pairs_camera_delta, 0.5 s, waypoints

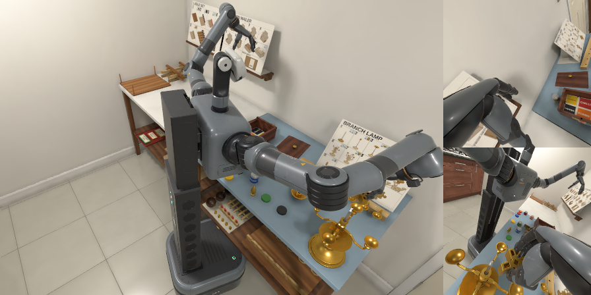R 479 156 861, -19 83 53, -65 -51 57, 29, tips 17 24 123, 25 68 124, 6 69 125, -14 43 57. L 123 -565 1438, -4 77 63, -99 7 -16, 96, tips 17 13 122, 29 -106 123, 6 -107 125, -18 -107 121. Base. Camera 966, 5 -77 -63

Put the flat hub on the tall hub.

R: position x=-32 y=+26 z=-18 rotation rx=-1.1 ry=-1.9 rz=-0.5 grip=-15 thumb thumb_x=+4 thumb_y=+32 thumb_z=-12 index index_x=-1 index_y=-16 index_z=-5 middle middle_x=+0 middle_y=-15 middle_z=-6 ring ring_x=+0 ring_y=+0 ring_z=+0 | L: position x=+0 y=+0 z=+2 rotation rx=-0.1 ry=-0.1 rz=+0.1 thumb thumb_x=+0 thumb_y=+0 thumb_z=+0 | base forward=+0 left=+0 turn_left=+0.0
